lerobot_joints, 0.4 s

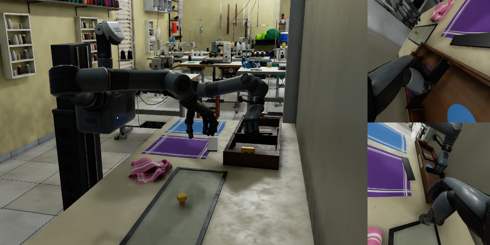R joints 93 97 -83 127 112 -49 -7, 516 -199 131, 0 -1 -100, 60 80 -1, 56, tips 17 11 123, 27 83 125, 6 83 124, -16 83 121. L joints 72 28 -40 56 95 -83 -73, 693 45 56, 18 -7 -98, 25 97 -2, 1, tips 17 -39 123, 25 -58 124, 6 -54 124, -13 -51 120. Torso joints 497. Base. Camera 793 -1398 501, -26 93 -26, 96 27 -1
{"right_j1.pos": 93.2, "right_j2.pos": 96.9, "right_j3.pos": -83.2, "right_j4.pos": 126.5, "right_j5.pos": 112.1, "right_j6.pos": -48.6, "right_j7.pos": -7.3, "right_grip.pos": 58, "right_thumb_x.pos": 16.9, "right_thumb_y.pos": 10.6, "right_thumb_z.pos": 123.4, "right_index_x.pos": 26.8, "right_index_y.pos": 82.6, "right_index_z.pos": 124.6, "right_middle_x.pos": 5.6, "right_middle_y.pos": 82.9, "right_middle_z.pos": 124.3, "right_ring_x.pos": -15.8, "right_ring_y.pos": 83.2, "right_ring_z.pos": 121.4, "left_j1.pos": 72.4, "left_j2.pos": 28.0, "left_j3.pos": -39.9, "left_j4.pos": 55.7, "left_j5.pos": 94.7, "left_j6.pos": -83.3, "left_j7.pos": -72.7, "left_grip.pos": 1, "left_thumb_x.pos": 16.8, "left_thumb_y.pos": -39.3, "left_thumb_z.pos": 123.0, "left_index_x.pos": 24.6, "left_index_y.pos": -58.5, "left_index_z.pos": 123.6, "left_middle_x.pos": 5.6, "left_middle_y.pos": -54.1, "left_middle_z.pos": 124.2, "left_ring_x.pos": -12.9, "left_ring_y.pos": -50.6, "left_ring_z.pos": 120.1, "t1.pos": 497.3, "forward.pos": 0.0, "left.pos": 0.0, "turn_left.pos": 0.0}

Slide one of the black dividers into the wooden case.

{"right_j1.pos": 93.3, "right_j2.pos": 97.0, "right_j3.pos": -83.2, "right_j4.pos": 126.5, "right_j5.pos": 112.2, "right_j6.pos": -48.7, "right_j7.pos": -7.3, "right_grip.pos": 58, "right_thumb_x.pos": 17.0, "right_thumb_y.pos": 10.8, "right_thumb_z.pos": 123.4, "right_index_x.pos": 27.0, "right_index_y.pos": 82.6, "right_index_z.pos": 124.6, "right_middle_x.pos": 5.6, "right_middle_y.pos": 82.7, "right_middle_z.pos": 124.3, "right_ring_x.pos": -15.9, "right_ring_y.pos": 83.0, "right_ring_z.pos": 121.4, "left_j1.pos": 72.3, "left_j2.pos": 28.7, "left_j3.pos": -42.1, "left_j4.pos": 55.9, "left_j5.pos": 96.3, "left_j6.pos": -81.7, "left_j7.pos": -73.3, "left_grip.pos": 0, "left_thumb_x.pos": 17.9, "left_thumb_y.pos": -59.9, "left_thumb_z.pos": 113.9, "left_index_x.pos": 24.6, "left_index_y.pos": -49.5, "left_index_z.pos": 120.5, "left_middle_x.pos": 5.6, "left_middle_y.pos": -46.2, "left_middle_z.pos": 120.3, "left_ring_x.pos": -12.9, "left_ring_y.pos": -47.8, "left_ring_z.pos": 118.9, "t1.pos": 496.6, "forward.pos": 0.0, "left.pos": 0.0, "turn_left.pos": 0.0}
